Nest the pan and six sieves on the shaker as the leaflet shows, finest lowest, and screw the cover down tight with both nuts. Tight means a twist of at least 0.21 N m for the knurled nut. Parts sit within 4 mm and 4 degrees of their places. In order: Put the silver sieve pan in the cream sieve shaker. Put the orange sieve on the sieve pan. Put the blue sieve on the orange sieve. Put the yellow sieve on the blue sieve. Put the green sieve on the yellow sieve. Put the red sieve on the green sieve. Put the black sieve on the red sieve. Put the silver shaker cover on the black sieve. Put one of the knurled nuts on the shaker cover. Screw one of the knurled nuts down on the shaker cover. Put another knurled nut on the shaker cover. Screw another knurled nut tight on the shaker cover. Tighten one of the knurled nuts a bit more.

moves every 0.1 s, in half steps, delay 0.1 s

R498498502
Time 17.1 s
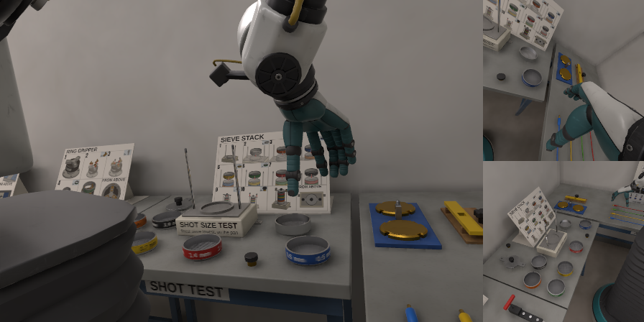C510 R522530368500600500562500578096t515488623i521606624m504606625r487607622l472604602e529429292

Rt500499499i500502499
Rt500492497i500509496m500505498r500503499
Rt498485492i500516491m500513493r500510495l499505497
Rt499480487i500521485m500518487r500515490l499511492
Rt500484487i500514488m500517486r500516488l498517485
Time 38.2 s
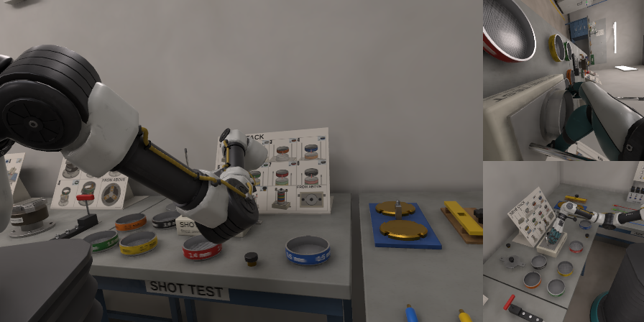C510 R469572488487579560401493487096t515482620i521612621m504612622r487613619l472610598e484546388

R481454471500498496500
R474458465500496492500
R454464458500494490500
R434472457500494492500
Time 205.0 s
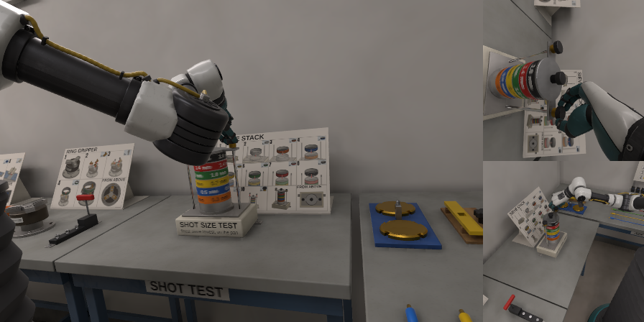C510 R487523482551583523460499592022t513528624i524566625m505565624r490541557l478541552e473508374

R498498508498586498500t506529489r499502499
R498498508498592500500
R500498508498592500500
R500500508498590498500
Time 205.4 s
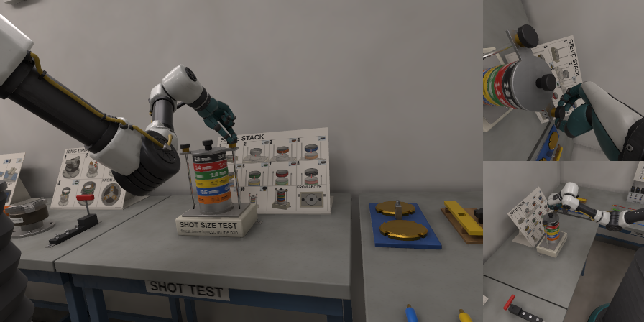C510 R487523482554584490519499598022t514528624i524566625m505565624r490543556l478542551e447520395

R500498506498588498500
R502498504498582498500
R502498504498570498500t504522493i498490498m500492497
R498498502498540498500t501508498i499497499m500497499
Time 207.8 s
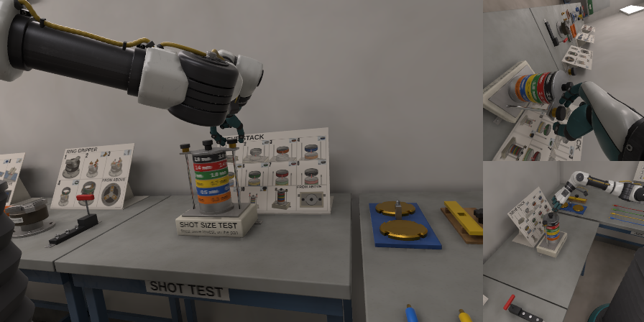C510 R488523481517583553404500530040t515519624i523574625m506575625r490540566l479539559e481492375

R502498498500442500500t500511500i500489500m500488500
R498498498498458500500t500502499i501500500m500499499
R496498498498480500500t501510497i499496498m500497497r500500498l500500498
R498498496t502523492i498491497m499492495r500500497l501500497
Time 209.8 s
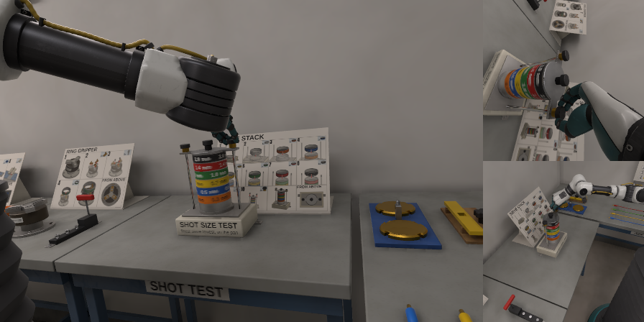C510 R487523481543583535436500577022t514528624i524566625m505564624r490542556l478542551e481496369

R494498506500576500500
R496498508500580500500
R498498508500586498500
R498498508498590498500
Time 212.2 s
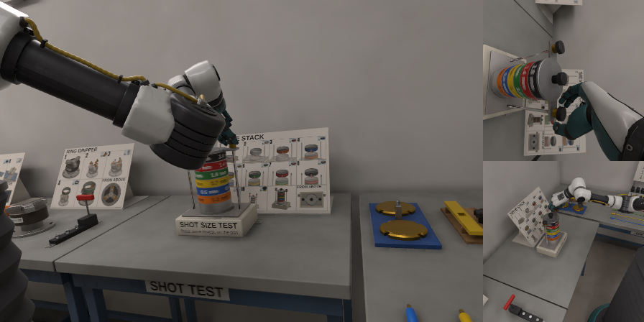C510 R486523481549583528449501586040t515519625i524574625m506574626r490541565l478540558e477504371

R508494496502436502500r500499501l500499501
R510494496500436502500
R510492498500434502500
R508494498500432502500
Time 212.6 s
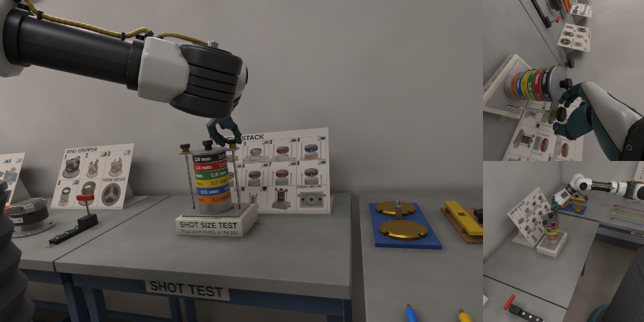C510 R487523481530583547415501553040t515519625i524574625m506574626r490540566l479539559e484489369

R506496498500432502500t500505500i500497501m500494500
R504496498500436502500t500512500i500489501m500488500
R504496500500440500500i500489501
R500496498498454500500t500505500i500493500m500497500
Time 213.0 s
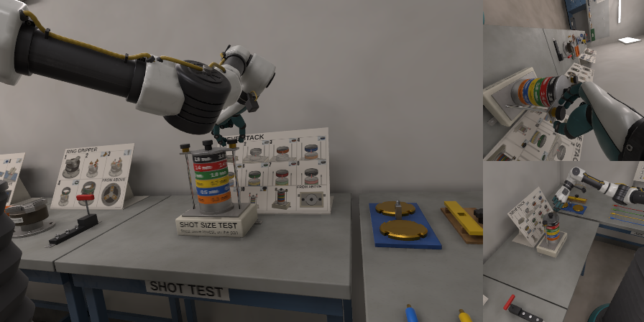C510 R488523481504583556400500507030t515524625i524570626m506568626r490540566l479539560e477494384

R496498498498474500500t500505498i499494498m500495498
R496500496498502498500t501518494i498490496m499491495r500500497l500501498
R496498496498530498500t502528489i497486495m499488494l501500497
R496496496498548498500t503532488i497485495m499487495r500500497l501500497
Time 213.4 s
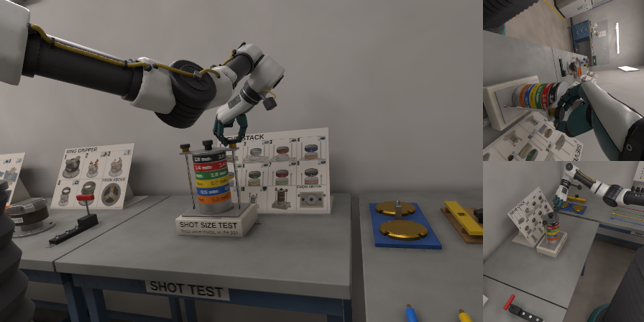C510 R488523481492582556401500487024t515526625i524566626m506564625r490540566l479539559e471492395

R494496496500558500500i498484495m500487495r500500497l501501498
R492496498500568500500r500500497l501500498
R490498500500570500500m500486494r500500497l500500498
R490498500500570500500
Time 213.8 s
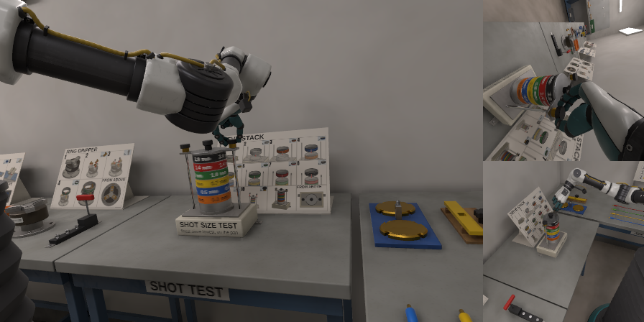C510 R487523481515583554404500527022t514528624i524566625m506564625r491540562l479540556e480493377

R490498500500568500500t504529489i497486495m499487495r500500497l500500498
R490498502500566500500
R490498502502566500500t505528490i497487496m499488495r499501498l500501498
R492498504502570498500
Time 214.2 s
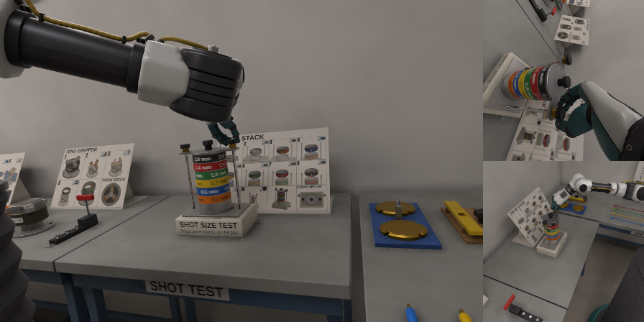C510 R487523481538583540427500568022t513527624i524565625m506564625r491540558l479540553e483492368

R494496506500574498500
R496496506500578498500t506528490r500501499l500501499
R498496506500580498500
R498498506500586498500
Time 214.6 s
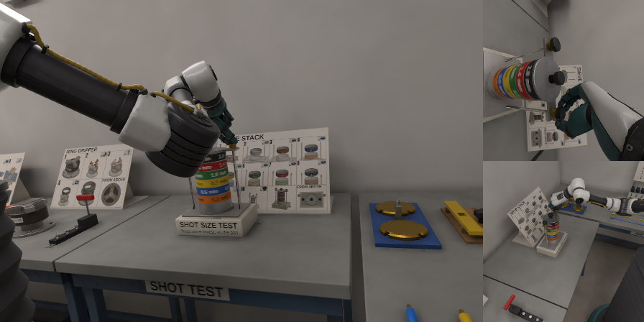C510 R487523482553583518469500595022t513527624i523565625m505564625r490541557l478541552e468512378

R498498508500588498500r500502499
R500498508498592498500
R502498506498592498500
R502498506498592498500
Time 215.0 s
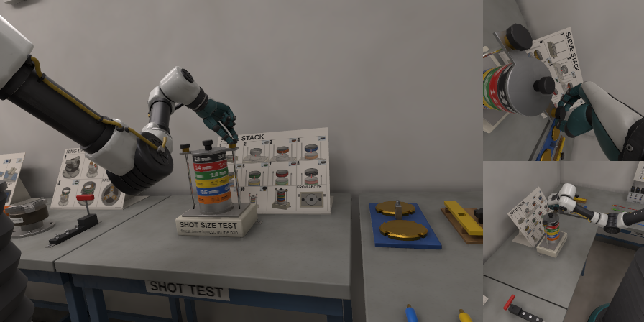C510 R487523482553583484530500596022t514527624i523565625m505564625r490542556l478541551e443520399

R502496504498584498500
R502496502498574498500
R500496500500552498500
hold
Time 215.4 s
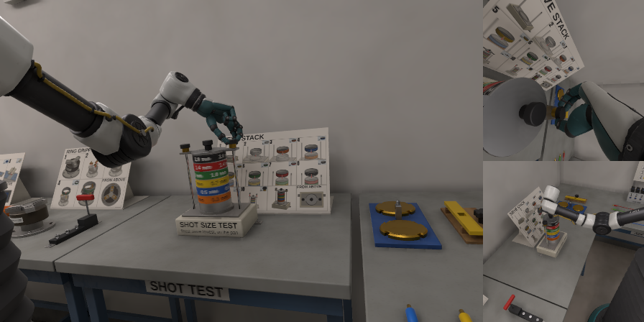C510 R487523483534583457578501563022t514527624i523566625m505564625r490543556l478541551e431508416

R496496498500506498500
hold
Rt504526491i499487496m500490496
R496496498500498500500t502512497i500494498m500495498
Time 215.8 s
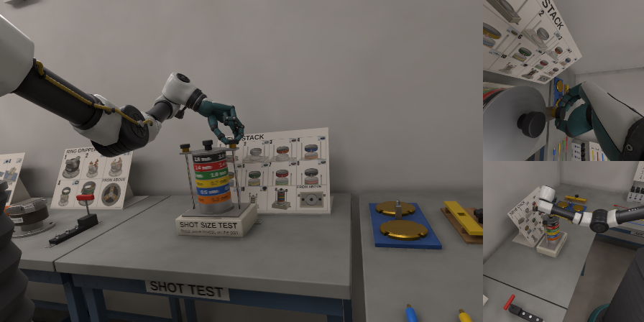C510 R487523483530583453584500554022t514528624i523566626m505564625r490543556l478541551e430505419

R496496498500494500500t500499500i500501500m500501500
R494496496500476500500t500497500i499502500m500502500
R492496494500454500500t500496500i499504500m500504500
R492498492500432500500t501492500i500509500m500509500r500498502l500499502
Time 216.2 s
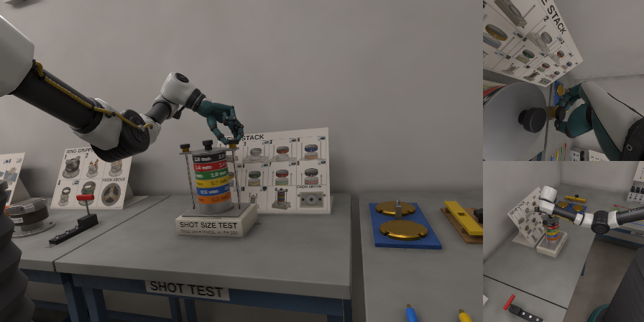C510 R487523483536583457577500564027t514525624i523568626m505567625r490543556l478541551e430508417

R494496490500418500500m501509500r500498506l500499503
R497494488500412500500t501496500i500503500m501505500r500500505
R499494488500412500500i500499500m501500500r500500503l501499505
R499496488500414500500t500501500r500500502
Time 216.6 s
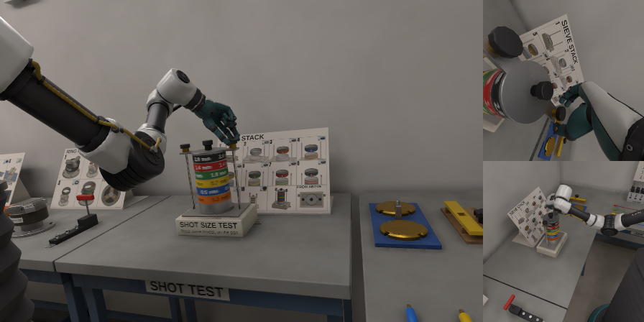C510 R487523482554583484529500596042t515518624i523575626m506576625r490541561l478540554e441520401

R499496488500414500500r500500502l501499504
R498496490500416502500r500500502l500500502
R500494490500420504500r500500502
R500494490500426504500l500500501
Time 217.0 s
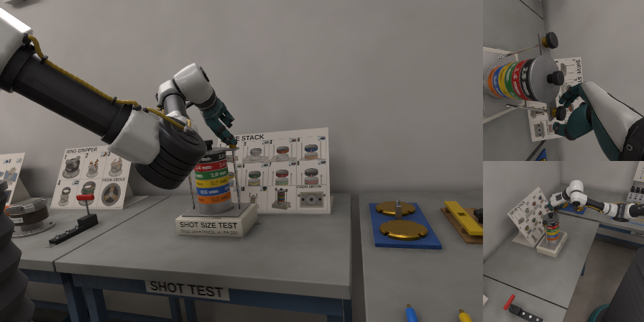C510 R487523482554582517469501595040t515519624i523574626m507574625r490541564l479539559e464515380

R500494492500430504500r500500502
R502494494502434504500r500499501
R506494496502436502500r500499501
R510494496500438502500
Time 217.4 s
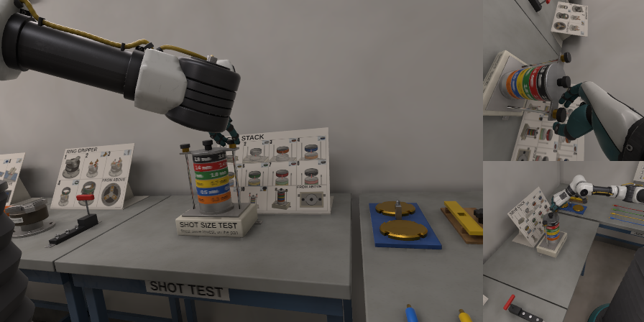C510 R486523481539583541427501568040t515519624i523574626m507574625r490541566l479539560e482494368

R510494496500436502500
R508494498500432502500
R506494498502430500500t500502500i500497500m500497500
R502496498500434500500t500512500i500488500m500488500
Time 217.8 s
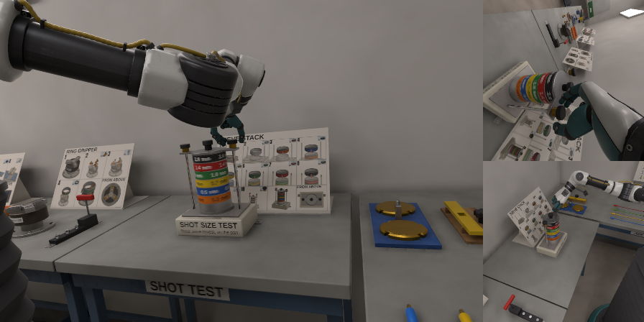C510 R488523481515583554404500527040t515519624i523574626m507574625r490540566l479539560e482491374

R504498498500440500500t500512500
R500498500498450500500t501507499i500496499m500497499
R498498498498468500500t501513496i499493497m499495497r500500498l500500498
R496498496498494500500t502524491i498487495m499490494r500500497
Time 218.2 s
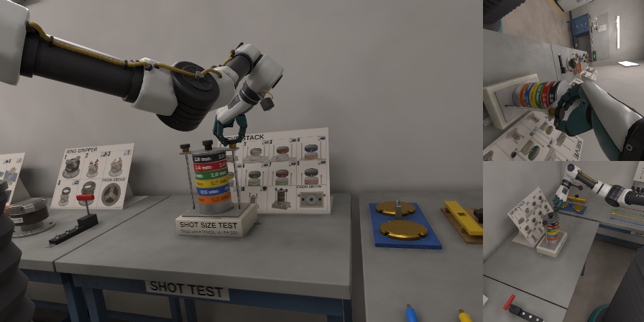C510 R488523481493582556401500488025t516526625i524567626m507566625r490540566l479539560e472492393

R496498496498524498500t502529489i498487495m499489495l501500497
R494498494498546498500t502530488i498485495m500488495r500500497
R492496496498558500500t502529489i498484495m500488496r500500497l501501497
R490496498498564500500r500500497
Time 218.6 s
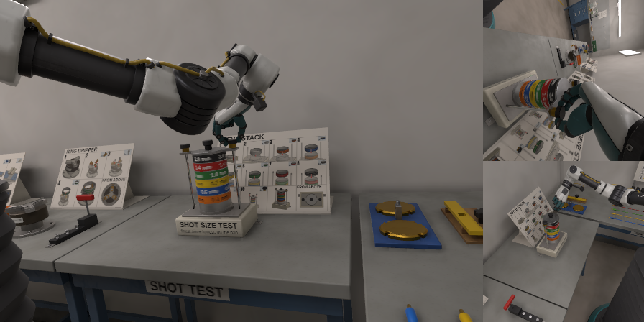C510 R488523481504583556400500507022t514528624i523566625m506565624r490540562l479539556e475494388

R490498498500568500500t504529489r500500497l500500498
R490498500500570500500i498485496r500500497l500500498
R490498500500568500500
R490498502502566500500
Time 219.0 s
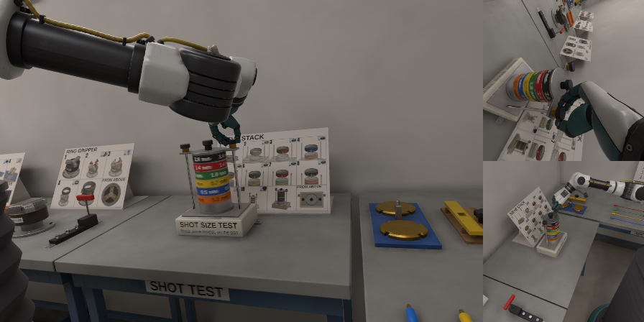C510 R487523481529583547414500552022t514528624i524565625m506565624r491540558l479540553e483490371

R490498504502566498500r499501499l500501498
R490498504500568498500
R492498506500572500500
R494498506500576500500r500501499l500501499
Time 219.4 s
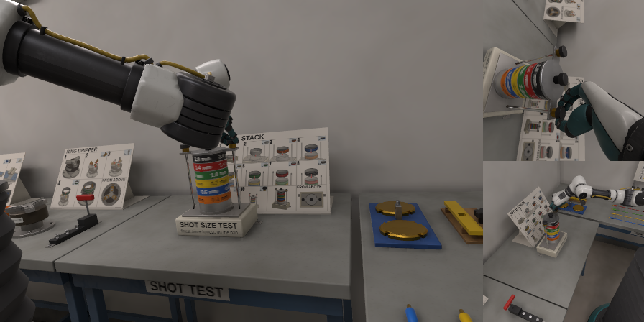C510 R487523481547583529447500585022t513528624i524565625m506565625r490541557l479541551e480499370

R496498506500578498500
R498498508500586498500
R498498508498590498500t505530488r500502499
R498498508498592498500
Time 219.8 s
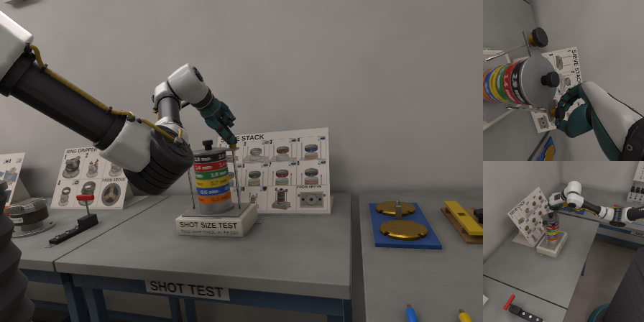C510 R487523482555584500501499600022t514528624i524565625m506565625r490542556l478542551e458519386

R500500508498592498500
R500498506498590498500
R502498506498586498500
R502498504498578498500
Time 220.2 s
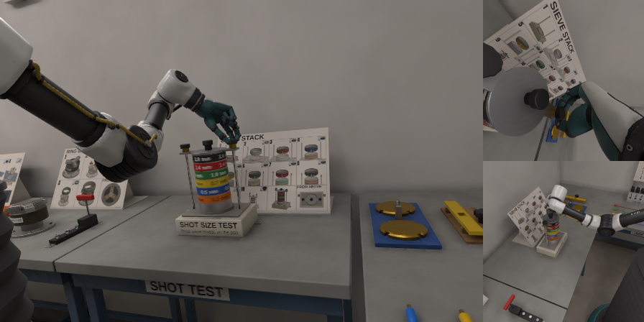C510 R487523482544584467561500580022t514528624i524566625m506565625r490543556l478542551e436517407

R500498502498560498500t503517495i499492498m500494498
Rt500502500i500499500m500499500
R494498498498494498500t500498500i500502500m500502500
R492498494500462500500t500497500i500504500m500504500
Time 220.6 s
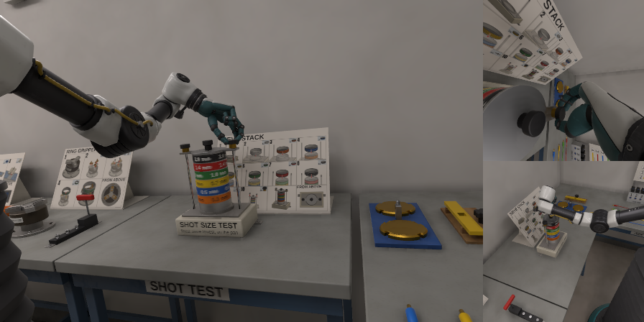C510 R487523483531583454583500556025t513526625i524566625m506565625r490543556l478542551e430506418

R492498492500438500500t501492500i500509500m500509500r500499502l500499501
R492494490500422500500m500509500r500498504l500499503
R495494488500414500500t501496500i500504500m500505500r500497505l501498506
R497494486500410500500r500499506l500500504
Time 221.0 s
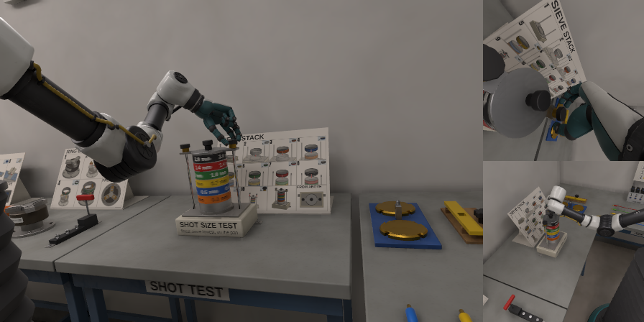C510 R486523483549583473548500588041t514519625i524575626m506575625r490541559l478541553e435517408

R499496488502412500500m500499500l500500502
R498496490502414500500r500500504l500500502
R498496490500418502500
R500494490500422502500r500500502
